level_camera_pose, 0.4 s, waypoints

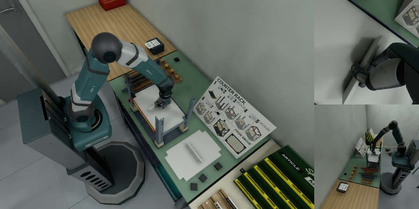R -2 905 558, -60 76 -24, 71 65 28, 0, tips 44 54 113, 19 36 111, 5 40 64. Base. Camera 1908, 0 84 54, 100 0 0
R499726390440576476571565528000t500500500i500500500m500500500 B500500500

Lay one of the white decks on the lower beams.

R499726389439576476570565528000t514497498i501504498
